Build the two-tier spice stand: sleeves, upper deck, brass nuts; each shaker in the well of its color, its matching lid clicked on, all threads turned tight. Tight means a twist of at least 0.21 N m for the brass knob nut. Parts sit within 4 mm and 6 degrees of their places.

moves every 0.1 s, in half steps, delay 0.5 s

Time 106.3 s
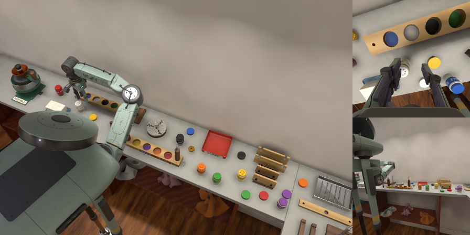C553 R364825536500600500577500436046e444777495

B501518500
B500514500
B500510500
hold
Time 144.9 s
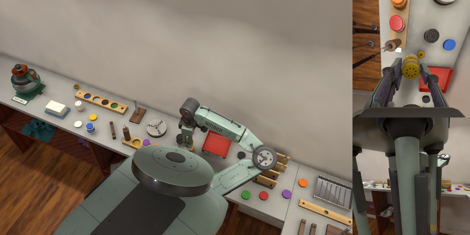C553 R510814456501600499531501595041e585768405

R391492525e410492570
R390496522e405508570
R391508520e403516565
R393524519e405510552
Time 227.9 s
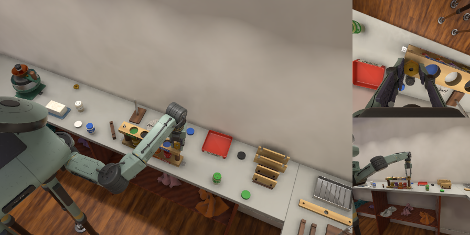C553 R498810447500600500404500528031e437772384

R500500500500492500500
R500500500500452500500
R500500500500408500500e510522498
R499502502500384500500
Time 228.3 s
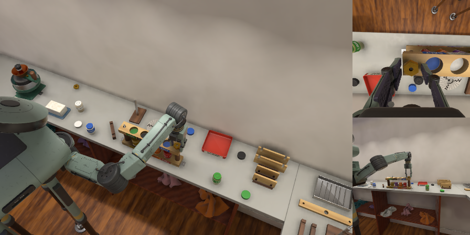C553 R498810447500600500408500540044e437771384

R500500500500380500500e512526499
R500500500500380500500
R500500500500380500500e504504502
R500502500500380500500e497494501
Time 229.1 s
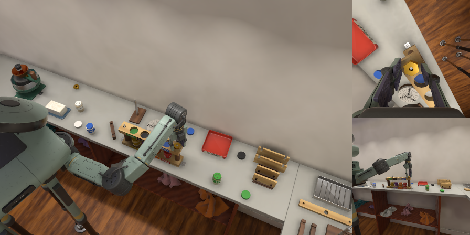C553 R498810447500600500423500436044e440778384

R500500500500382500500e500500500
R500502500500380500500e499494502
R499500497500380500500e500502500
R500500500500380500500e498498499
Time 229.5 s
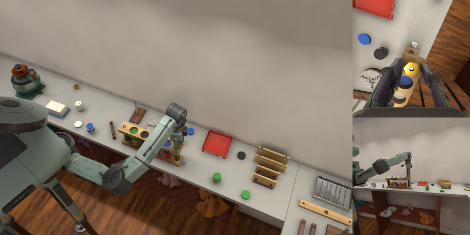C553 R498810447500600500500500400044e440778384

R500500500500382500500e500496500
R500500500500382500500e504504502
R500500500500378500500e498498499
R500500500500378500500e498498499
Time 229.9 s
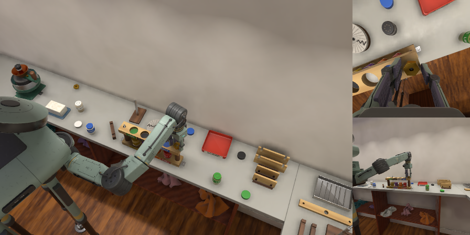C553 R498810447500600500576500435044e440777384

R500498500500380500500e500502500
R500500500500382500500e498498499
R500500500500382500500e500502500
R500500500500382500500e500502500
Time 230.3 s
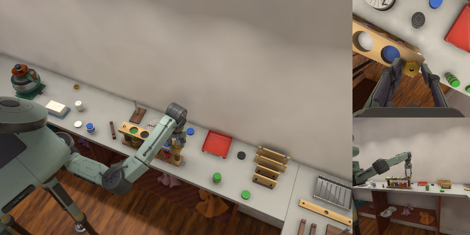C553 R498810447500600500599500516044e440778384

R500502500500390500481e496494498
R500500500500428500500
R500500500500474500500
hold
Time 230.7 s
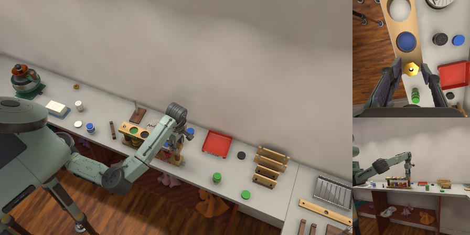C553 R498810447500600500550500587044e440777384

hold
hold
hold
R500500500500500500493
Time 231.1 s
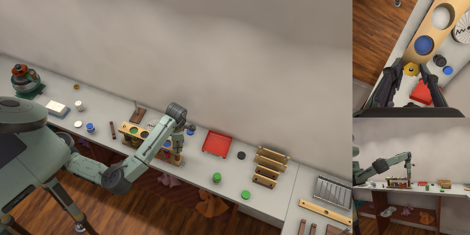C553 R498810447500600500489500599036e439777384

R500500500500500500504
hold
hold
hold
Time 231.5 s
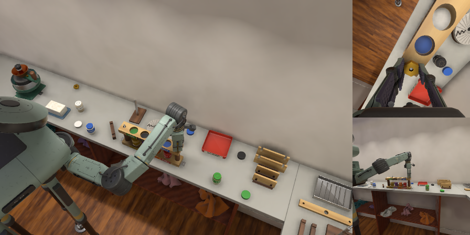C553 R498810447500600500488500599031e440777384

hold
R500500500500548500500e494488499
R500500500500598500500e488474501
R500500500500618500500
R500500500500618500500
R500500500500618500500
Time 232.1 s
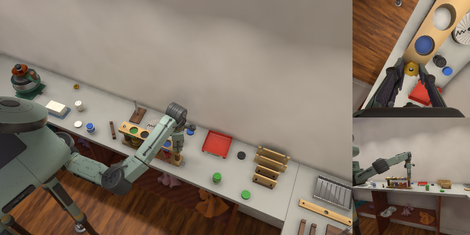C553 R498810447500600500488500599031e440777384

R500500500500618500500
R500500500500620500500e503504499
R500500500500618500500
R500500500500620500500e500500500
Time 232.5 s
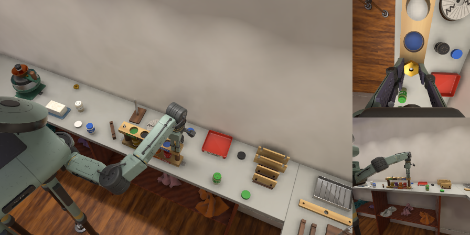C553 R498810447500600500543500590031e438774384

R500500500500620500500e502504501
R500500500500620500500
R498500499500622500500e500500500
R498500499500620500500
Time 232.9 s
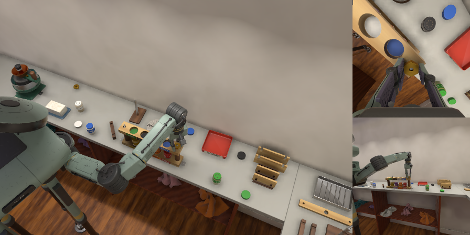C553 R498810447500600500597500526031e437772384

R498500499500620500500e500498500
R498500499500618500500e504506500
R498500499500618500500
R497500501500620500500e502502501
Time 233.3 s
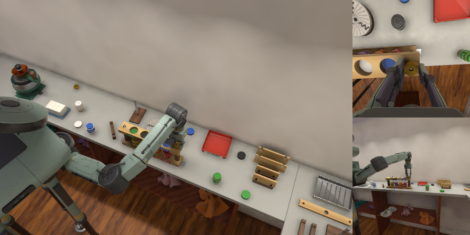C553 R498810447500600500582500443031e437772384

R497500501499620502500
R497500501500620500500e503498504
R497500501500620500500e502502501
R499500502500620500500
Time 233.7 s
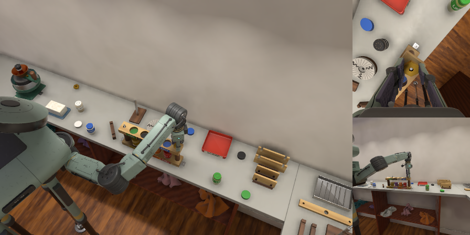C553 R498810447500600500508500400031e437773384

R499500502500620500500e499494502
R499500502500622500500
R499500502500612500513e502502501
R499500502500572500500
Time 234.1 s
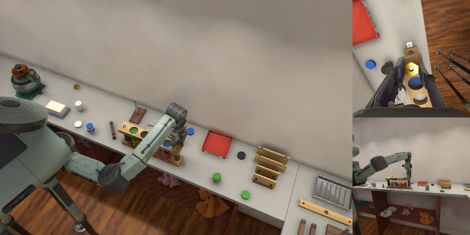C553 R498810447500600500422500438031e437773384

R500500500500528500500
hold
R500500500500492500500
R500500500500450500500
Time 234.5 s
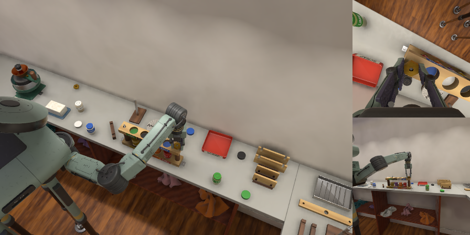C553 R498810447500600500400500509031e437771384

R500500500500406500500
R500500500500386500500e513528500
R500500500500380500500
R500500500500382500500e504510500
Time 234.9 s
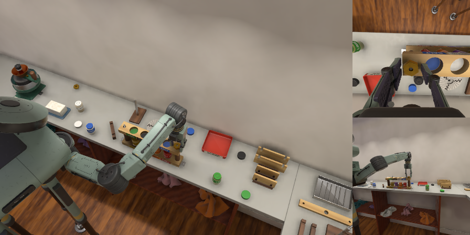C553 R498810447500600500408500540044e437772384

R500502500499380502500e499496502
R500500500500382500500e502500501
R500500500500382500500e500500500
R501500498500380500500e498496499
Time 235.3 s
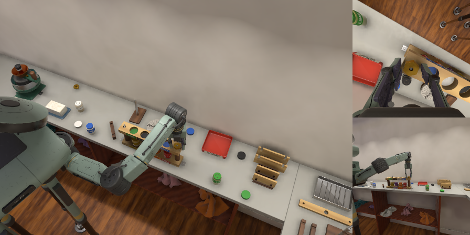C553 R498810447500600500401500485044e439776384

R500500500500378500500
R500500500500382500500e500498500
R500502500500380500500e496492500
R498498499500380500500
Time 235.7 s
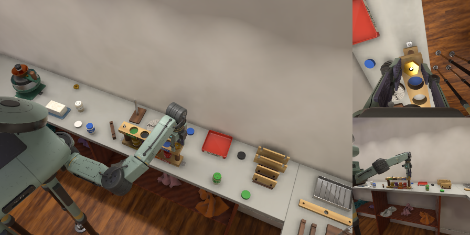C553 R498810447500600500448500415044e440778384

R500500500500382500500e498498499
R502500501500380500500e497492501
R500498500500380500500e502502501
R500500500500380500500e498498499
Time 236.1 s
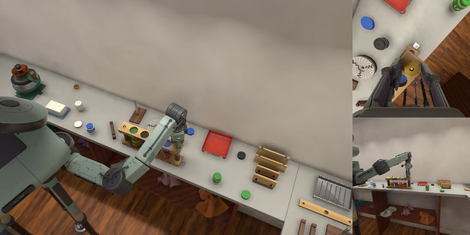C553 R498810447500600500542500409044e440777384

R500502500500380500500e498496499
R500500500500380500500e502504501
R500500500500378500500e498498499
R500500500500380500500e498500499
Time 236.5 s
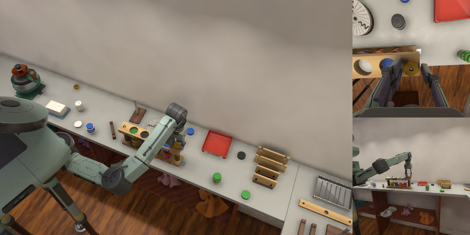C553 R498810447500600500593500463044e440777384

R500498500500378500500e500502500
R500500500500382500500e498498499
R500500500500388500481e497500496
R500500500500430500500
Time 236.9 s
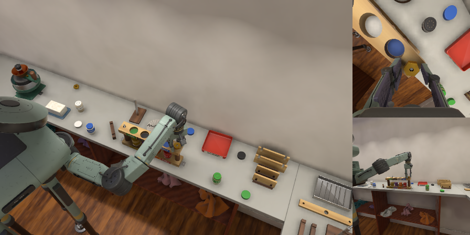C553 R498810447500600500588500548044e440778384

R500502500500472500500
hold
hold
hold
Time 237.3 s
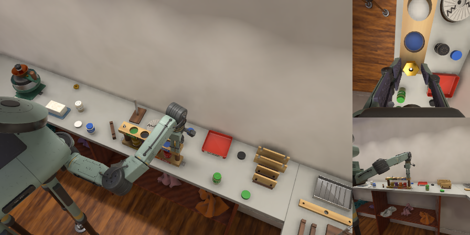C553 R498810447500600500510500599044e440777384

hold
hold
R500500500500500500493
R500500500500500500504
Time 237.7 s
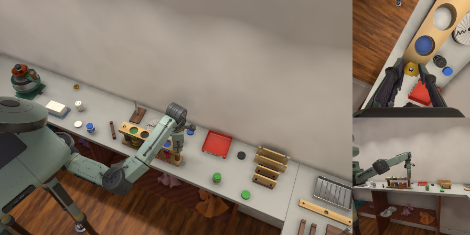C553 R498810447500600500488500599033e440778384

hold
hold
hold
hold
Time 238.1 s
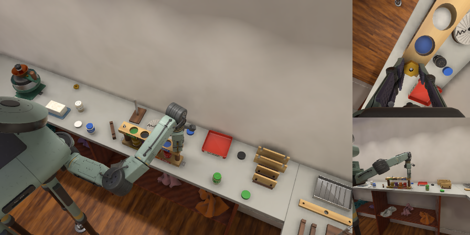C553 R498810447500600500488500599031e440778384

R500500500500550500500e496488500
R500500500500598500500
R500500500500618500500e488474501
R500500500500618500500e486470502
R500500500500618500500
R500500500500620500500e498496499
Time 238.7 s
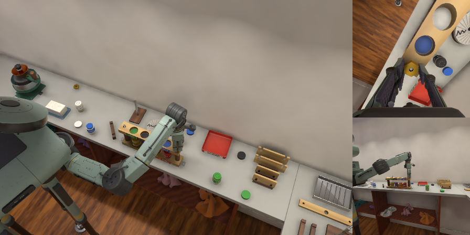C553 R498810447500600500492500600031e440777384

R500500500500620500500
R500500500500620500500e503504499
R500500500500620500500
R500500500500618500500
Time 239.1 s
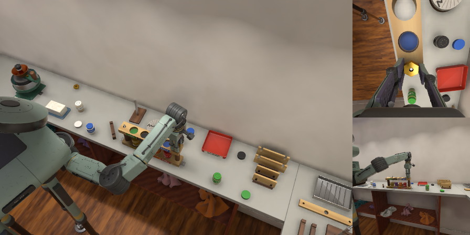C553 R498810447500600500561500579031e438773384

R498500499500622500500e500502500
R498500499500620500500
R498500499500620500500e503506499
R498500499500620500500
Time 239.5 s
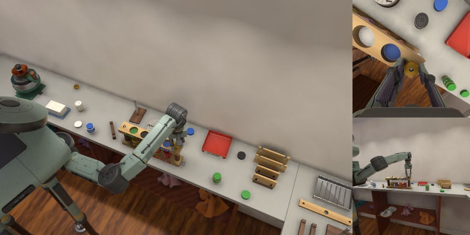C553 R498810447500600500600500504031e438773384

R498500499500622500500e500500500
R497500501500618500500e502502501
R497500501500620500500
R497500501500620500500e503504499
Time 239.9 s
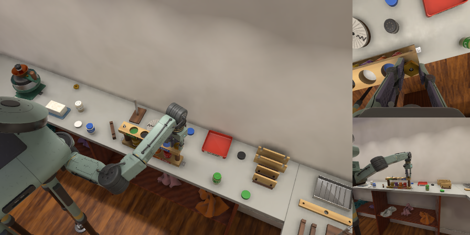C553 R498811447500600500560500420031e437772384

R497500501500620500500
R497500501500620500500e501496503
R499500502500620500500e503500504
R499500502500620500500
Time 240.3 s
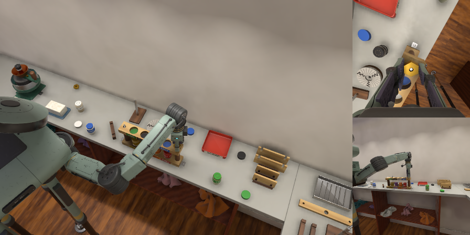C553 R498811447500600500476500403031e437772384

R499500502500618500500e499494502
R499500502500610500513e502500501
R499500502500570500500
R499500502500528500500
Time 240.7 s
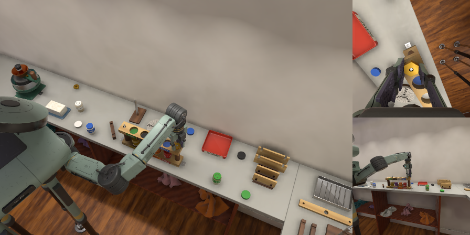C553 R498811447500600500410500456031e437772384

hold
hold
hold
R500500500500492500500
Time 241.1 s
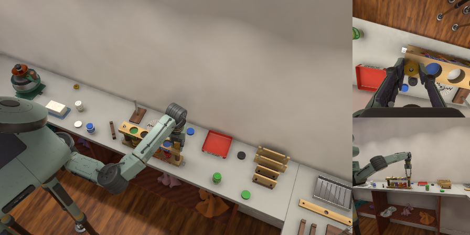C553 R498811447500600500406500535032e437772384

R500500500500452500500
R500500500500408500500
R500500500500384500500e512526499
R500500500499382502500
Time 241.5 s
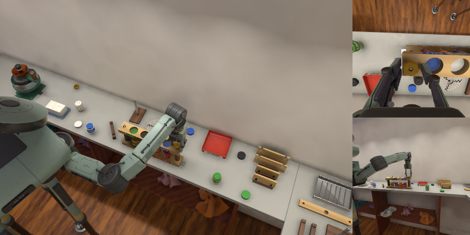C553 R498811447500600500408500540044e437772384

R500500500499382502500e508518502
R500502500500380500500e498498499
R501498498500382500500e496498498
R501498498500380500500e502502501
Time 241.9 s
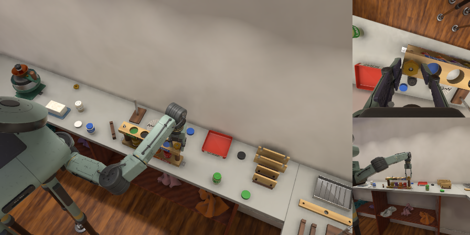C553 R498811447500600500400500496044e439776383

R502502501500382500500e498496499
R500500500500382500500e500500500
R498498499500382500500e500502500
R500500500500380500500e499494502
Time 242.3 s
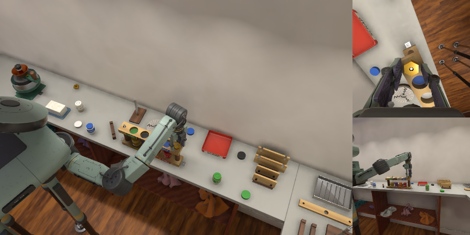C553 R498811447500600500431500428044e440778384

R500500500500380500500
R500500500500380500500e500500500
R500502500500382500500e497492501
R500500500500380500500
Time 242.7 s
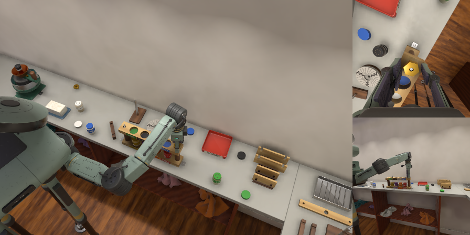C553 R498810447500600500522500402044e440778384

R500500500500378500500e500498500
R502500501500382500500e497492501
R500498500500380500500e502502501
R500500500500380500500e498498499
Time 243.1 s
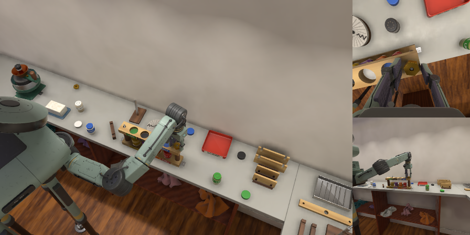C553 R498811447500600500583500444044e440778384

R500502500500380500500e498496499
R498500499500380500500e501506498
R500500500500380500500e498498499
R500500500500388500481e496496498
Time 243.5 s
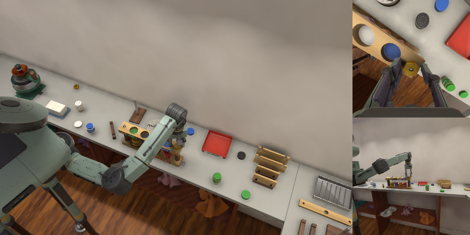C553 R498810447500600500596500527044e440777384

R500498500500430500500
R500500500500472500500
hold
hold
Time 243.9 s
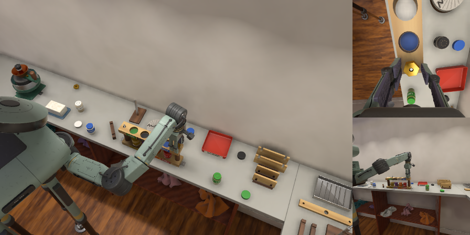C553 R498811447500600500541500591044e440778384

hold
hold
R500500500500500500493
R500500500500500500504
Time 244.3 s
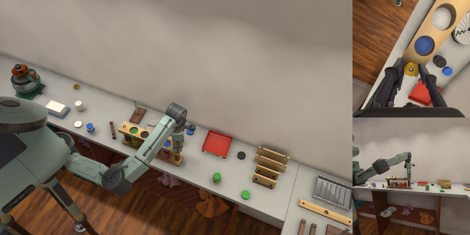C553 R498810447500600500488500599032e440778384

hold
hold
hold
hold
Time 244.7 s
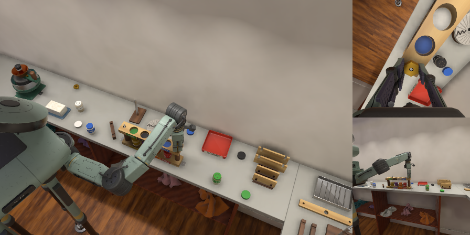C553 R498810447500600500488500599031e440778384

R500500500500544500500e496490500
R500500500500590500500
R500500500500610500500e488474501
R500500500500610500500
R500500500500608500500
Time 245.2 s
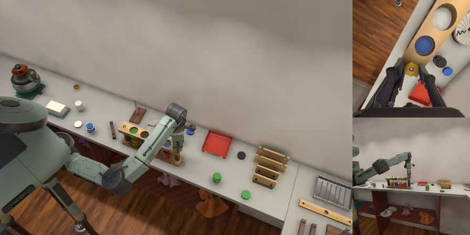C553 R498810447500600500488500599031e440778384

R500500500500612500500e498496499
R500500500500610500500
R500500500500610500500e500500500
R500500500500610500500
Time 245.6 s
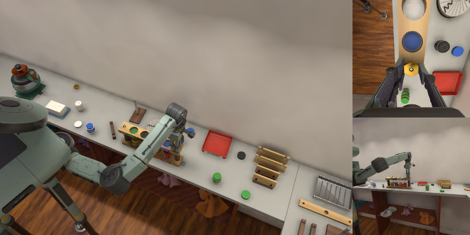C553 R498811447500600500547500588031e438775384

R500500500500612500500
R498500499500610500500e501502498
R498500499500608500500
R498500499500610500500
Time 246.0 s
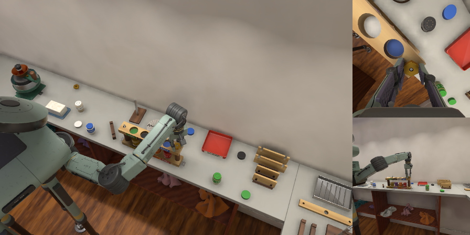C553 R498811447500600500596500527031e437773384

R498500499500608500500e504504502
R498500499500610500500
R498500499500612500500e500502500
R498500499500612500500e504502502
